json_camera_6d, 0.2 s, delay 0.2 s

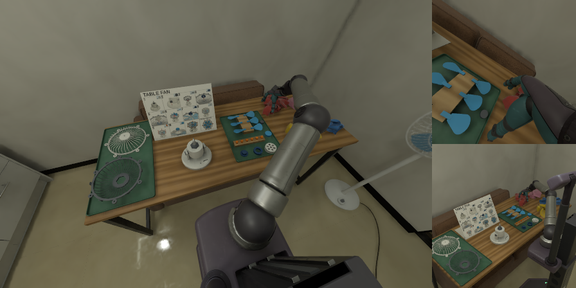R 334 -249 924, -10 64 77, -29 -76 59, 96, tips 15 -12 123, 24 105 124, 6 106 125, -10 40 66, -21 39 60. Base. Camera 737, 0 -61 -79
{"arm": {"position": [0.334, -0.249, 0.924], "rotation": [-0.953, 0.160, -0.259, -0.287, -0.755, 0.589], "gripper": 0.096, "thumb": [0.015, -0.012, 0.123], "index": [0.024, 0.105, 0.124], "middle": [0.006, 0.106, 0.125], "ring": [-0.010, 0.040, 0.066], "little": [-0.021, 0.039, 0.060]}, "base": [0.000, 0.000, 0.000]}

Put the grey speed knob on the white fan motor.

{"arm": {"position": [0.334, -0.234, 0.942], "rotation": [-0.953, 0.159, -0.257, -0.285, -0.757, 0.588], "gripper": 0.096, "thumb": [0.015, -0.012, 0.123], "index": [0.024, 0.105, 0.124], "middle": [0.006, 0.106, 0.125], "ring": [-0.010, 0.040, 0.067], "little": [-0.021, 0.039, 0.060]}, "base": [0.000, 0.000, 0.000]}
